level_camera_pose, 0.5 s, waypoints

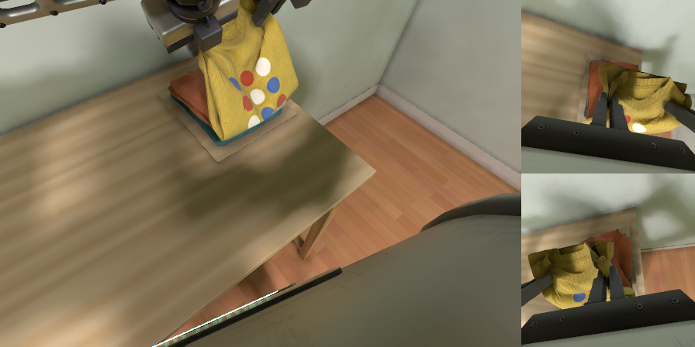R 3 243 492, -49 82 29, 69 16 71, 7. L -105 244 402, -20 82 54, 82 -16 55, 7. Base. Head -22 58. Camera 1256, 0 85 53, 100 0 0
R501561373451582529569516571007 L474561351480582554582484555007 B500500500 E500500

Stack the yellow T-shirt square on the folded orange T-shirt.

R489575387463591518571516568006 L463576364490591540580484557004 E501500
